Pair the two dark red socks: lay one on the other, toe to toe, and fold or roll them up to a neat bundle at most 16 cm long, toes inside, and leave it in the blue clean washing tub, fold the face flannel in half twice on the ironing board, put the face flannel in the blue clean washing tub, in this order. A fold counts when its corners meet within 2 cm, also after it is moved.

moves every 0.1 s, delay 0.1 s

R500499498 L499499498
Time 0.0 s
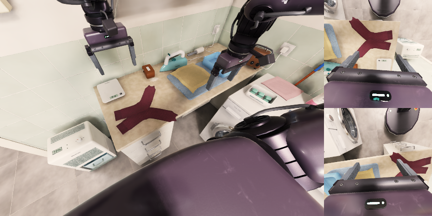C555 R564580334500600500412500453110e605500271 L463563338500600500411500454110e452490251

B504499500
B514497500
B526495501
B532494501
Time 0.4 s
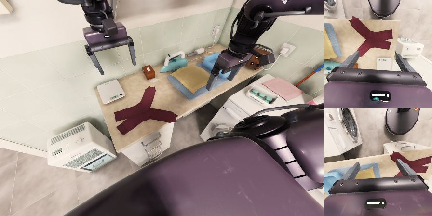C555 R563579335500600500412500453110e604500272 L463563339500600500411500454110e451490252

B530494501
B521496500
B509498500
hold
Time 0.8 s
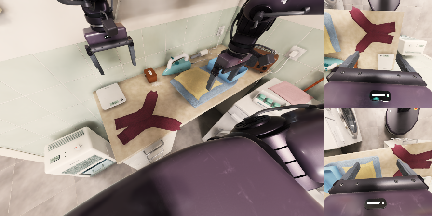C556 R564581333500600499412500453110e606500267 L464564337500600498411500454110e453490247

L503495488
hold
hold
hold
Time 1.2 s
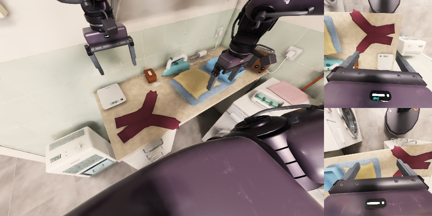C555 R564579334500600501412500453110e604501272 L463563338500600500411500454110e451489253

hold
hold
hold
hold
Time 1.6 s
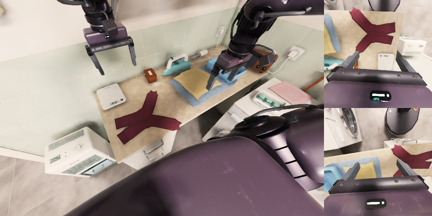C555 R564580334500600499412500453110e605500270 L463564338500600499411500454110e452490250

R500499498
hold
R498501502500500502500
R498502502499499504500
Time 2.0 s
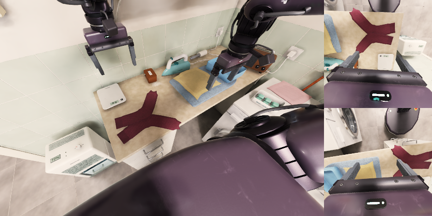C555 R564580334500600500412500453110e605500271 L463563338500600500411500454110e452490251

R499502502499498505500e508510506
R499502503500498507500
R499504504500498509500e512516505
R498506506499497510500e514520507
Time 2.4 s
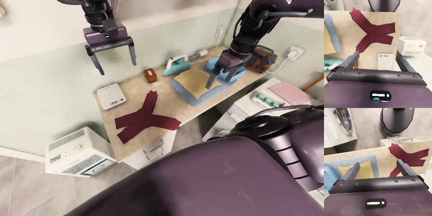C555 R563581336490599499413490451110e608504272 L463563338500600500411500454110e452490251

R496508508499497512500e513523510 L499500499
R494510509499496513500e513525510
R492512510499495514500e513529513
R490514510500494515500e512533515
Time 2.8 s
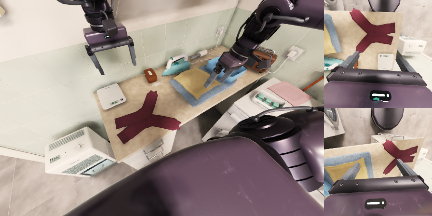C555 R561586341471596496420473446110e614514274 L463564338500600500411500454110e452490251

R487516510500492515500e510535518
R484518510500491515500e507537522
R479521511500490515500e504539525
R474522511501489515500e499538527
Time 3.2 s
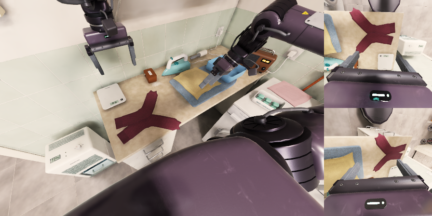C555 R554595347448585489439454436110e619534284 L463563338500600500411500454110e451490251

R470523510501487515500e496537529
R465523508502486515500e489537532
R460523507503485514500
R456522506504483512500
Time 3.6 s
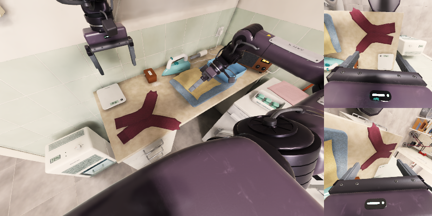C555 R538606352433571477466444424110e615550297 L463563338500600500411500454110e451490251

R453523503504482510500e472526539
R451520501505482509500e468520538
R450516501508481508500e464515537
R451518498508480506500e459509536
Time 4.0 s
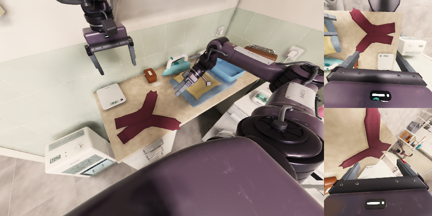C555 R520614353432564464494447416110e606558310 L463564338500600500411500454110e452490250

R452514498510479505500e455503536
R455511499511479503500e452497531
R459509500513479502500e452491526
R464506501514479500500e451485522
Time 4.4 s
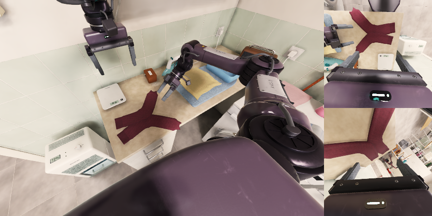C555 R499621353442566453527461412110e587559325 L463563337500600500411500454110e452489250

R469503504515479499500e450481519
R472500508516480498500e450478515
R476498511517481497500e451477508
R481497514517483495500e454476505
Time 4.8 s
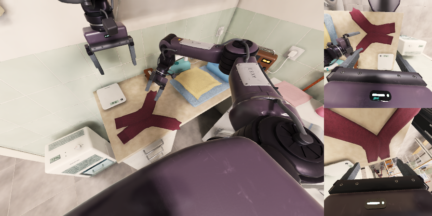C555 R486622357458578453554480418110e566551333 L464563337500600500411500454110e452490250

R487498517516486493500e455479501
R491498520515489492500e457481498
R494498521514491491500e460484496
R496497522513493491500e462487494
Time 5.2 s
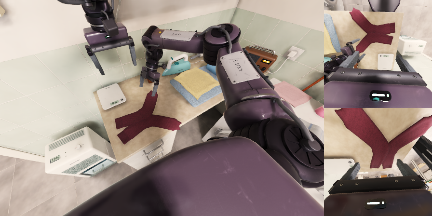C555 R480622366477591466569491428110e548541334 L464564337500600500411500454110e453489250

R497495523513495492500e465490493
R497492522513495493500e468491492
R498489520512496493500e471491491
R498487518511497494500
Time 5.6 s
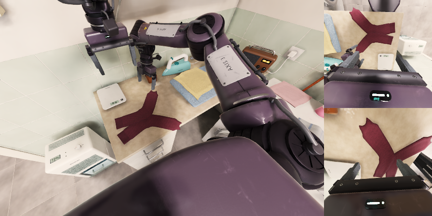C555 R479619377491598483574496433110e535535331 L464563337500600500411500454110e453489250

R497487515509497495500
R497488512508497496500
R498489509507498497500
R499492506505498498500
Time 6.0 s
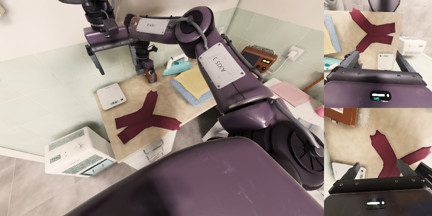C555 R478613385499600497577500437110e526531328 L464563337500600500411500454110e453489250

R500495502503499498500
R500497499
R500499497500500500500
hold
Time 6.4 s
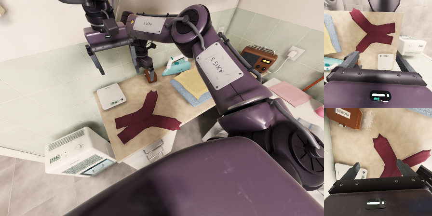C555 R477612387500600500578500437110e524531327 L464563337500600500411500454110e453489250

hold
hold
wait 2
R501499495
R501499494
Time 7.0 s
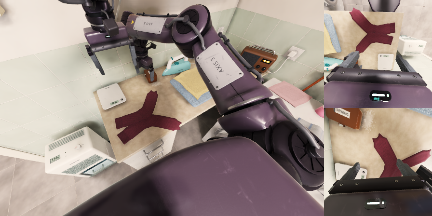C555 R477612386500600500578500437110e525531327 L464563337500600500411500454110e453489250

hold
hold
R500503498500500500460 L496509498500493500460
R500507498500500500460 L492520498500485500460
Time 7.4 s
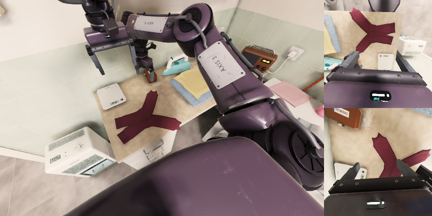C555 R478612386500600500578500437110e526530327 L464563337500600500411500454110e453489250

R500512497500500500460 L487534498500476500460
R500516498 L484543498501468500500
R500519498501500500460 L482549498501463500460
R501519497501500500460 L481551498501462500460
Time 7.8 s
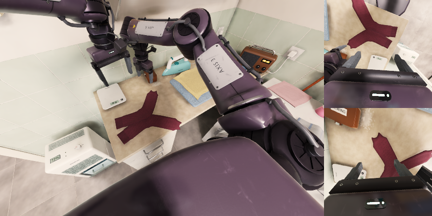C555 R477617386500600499578500437087e525533328 L459578337500600500433500426093e446493255

R501519497500500500471 L481552498500462500465e468531524
R501519498 L481552497500461500500e463540525
R500519498 L480553497501461500500e468541521
R500519497 L481552497501461500500e476538517
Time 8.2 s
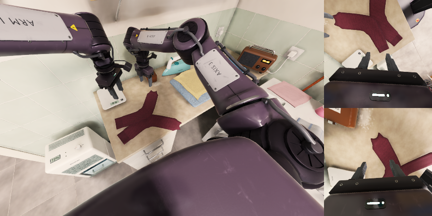C555 R478627386500600500578500437054e526539329 L450604337500600500495500400044e429510266

R500518497 L482551497500461500500e480539515
R501518497 L482551498500462500500e481544514
R501518498 L483549498501464500500e482547512
R501517498 L484544498501467501500
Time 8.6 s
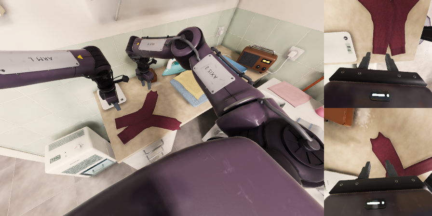C555 R478635386500600500578500437044e525543330 L443625337500600500546499411044e422523270

R501512498 L488533498501475500500
R502507497 L492520498500484500500
R502502497 L497508498500492500500
hold
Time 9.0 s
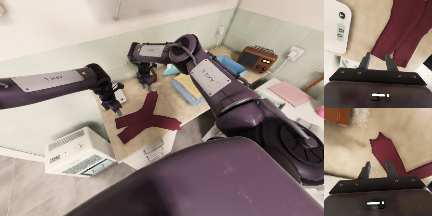C555 R478641386500600500578500437044e525547329 L437641336500600500577500436044e417536272

L501499499
hold
R501501497 L500501499
R501508497 L500508499
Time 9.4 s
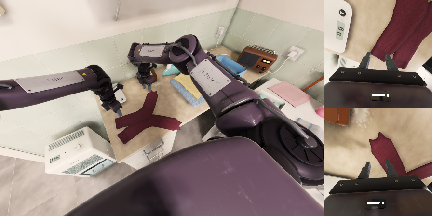C555 R478641386500600500578500437044e524547330 L437641337500600500578500437044e417537272

R501516497 L500516499
R501524497 L500524498
R501528498 L500528499e502527505
R501526498 L500526499e503526505
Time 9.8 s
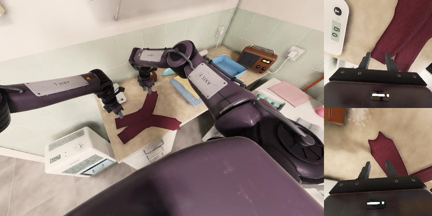C555 R478650386500600500578500437044e521555328 L437650337500600500578500437044e418544274

R501520497501500500500 L500521498e505520504
R502512496 L501513498501501501500
R502506497 L501507499
R502502497 L500502499500500500500
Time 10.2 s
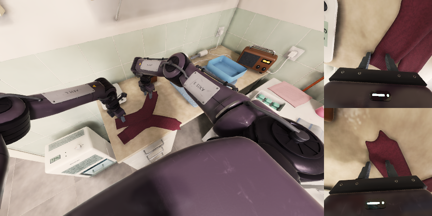C555 R478658386500600500578500437044e520559327 L437658337500600500578500437044e419549274

L500501498
hold
hold
R506501494500500500490e504505501 L503501495500500500490
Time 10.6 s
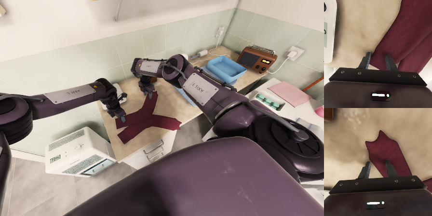C555 R477659386500600500578500437044e519560327 L437659337500600500578500437044e419550275

R509501491500500500490e512501505 L507500493500500500490
R511500490500500500490e516499507 L510499491500500500490
R511500491e515499505 L509499491
R508499493e507501503 L505499494500500500490
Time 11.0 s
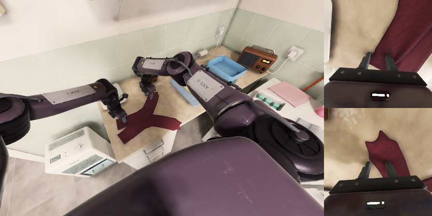C555 R480658384500600501578500437035e527558330 L440658335500600500577500437034e417549274

R503499496500500500490 L502500497500500500490
R501500497500500500490 L500500499500500500490
R500499498500500500490 L499499499500500500490
R500499498500500500490 L499500498500500500491
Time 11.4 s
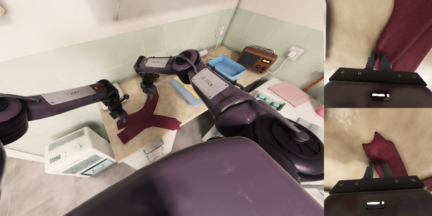C555 R481658383500600500578500438023e528558331 L441658334500600500577500437018e417549274

R501500497500500500490 L500500498500500500493
R501500497500500500490
R501499498500500500493
R501500498500500500494
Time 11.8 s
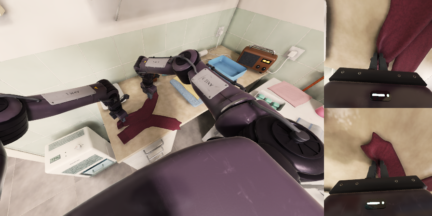C555 R481658383500600500578500437011e527558331 L441658334500600500577500437005e417549274

hold
hold
hold
R504488494501502501500 L501488499500501500500
R507474491501504501500 L502475498500503500500
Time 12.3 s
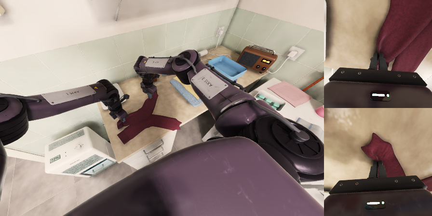C555 R481658383500600500578500437003e527558331 L441658334500600500577500437005e417549274

R512461489500505500500 L505461497501505500500
R514453486499506500500 L506453497501506500500
R514448485500507500500 L505449497500506500500
R514450484500508500500e523468499 L505451497499507500500
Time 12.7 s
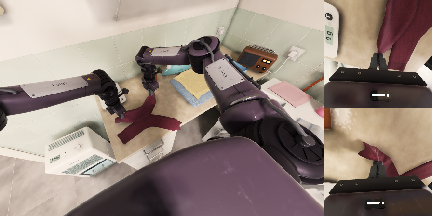C555 R487640378499600501572501431003e545544334 L443640333500600501572501431005e415535270

R517455481500511500500e524468497 L505456499499510500500
R521464477500514500500e527472495 L505464501500513500500
R523480475500516500500e529484495 L504480504500516500500
R523496474500518500500e529497496 L503496505499518500500
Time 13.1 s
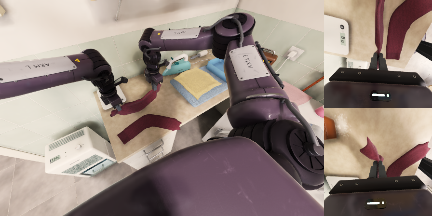C555 R495623369499600502558502419003e559533332 L445622334500600501559501419005e417526269

R522508474500518501500 L502508506499519500500
R522516473500518500500 L502516504499518499500
R521522470500516500500 L502522496499515499500
R517526468501512500500 L504526489499512500500
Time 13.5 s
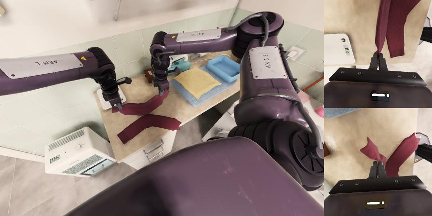C555 R505627358499600502534503406003e573537330 L446627336501600498534498406005e420528272

R513528469501507500500 L505528481499508500500
R509528471501504500500 L505528476499504499500
R507527473501502501500 L505527474499501499500
R506525474501500501500 L506525473499500500500
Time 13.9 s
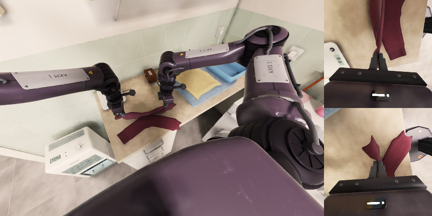C555 R510638346499600504524504403003e577542329 L448638330501600497524496403005e418532272

R506522474501500500500 L507523473499499500500
R506519474501500500500 L507520474
R506517475501500500500 L506517474499500499500
R506515476501500500500 L505515475
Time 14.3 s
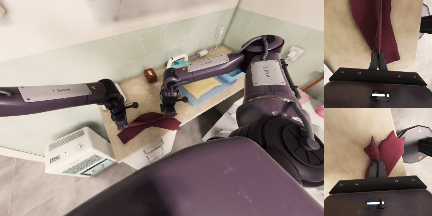C555 R512649335498600506524506403003e580547329 L451649318501600495525495403005e414537271

R505512477 L505512477499500500500
R504510481 L504509481
R503505489501500500500 L502505488
R501501496
